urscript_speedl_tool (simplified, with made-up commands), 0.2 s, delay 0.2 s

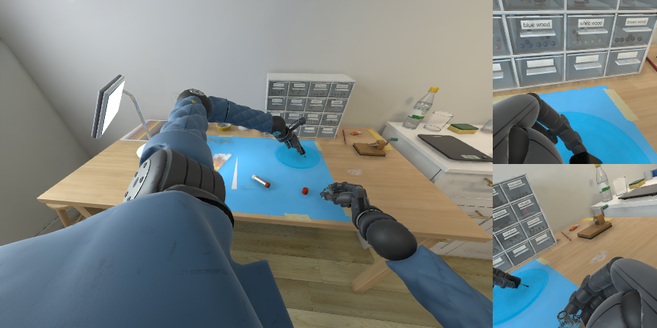R 265 397 354, -46 54 71, 84 0 54, 26, tips 18 25 124, 25 68 125, 6 67 125, -13 42 60. L 245 429 643, 58 80 -15, -8 -13 -99, 7, tips 18 -29 124, 25 -61 125, 6 -44 67, -13 -41 60. Camera 471, 0 62 78, 100 0 0

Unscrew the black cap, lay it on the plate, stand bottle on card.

right: speedl(in_tool([0.000, 0.000, 0.000, 0.00, 0.00, 0.00]), a=5)
right: rq_move(226)
right: set_thumb([0.000, 0.000, 0.000])
right: set_index([0.000, 0.000, 0.000])
right: set_middle([0.000, 0.000, 0.000])
right: set_ring([0.000, 0.000, 0.000])
left: speedl(in_tool([-0.040, -0.009, 0.019, 0.00, 0.00, 0.00]), a=5)
left: rq_move(255)
left: set_thumb([0.000, 0.000, 0.000])
left: set_index([0.000, 0.000, 0.000])
left: set_middle([0.000, 0.000, 0.000])
left: set_ring([0.000, 0.000, 0.000])
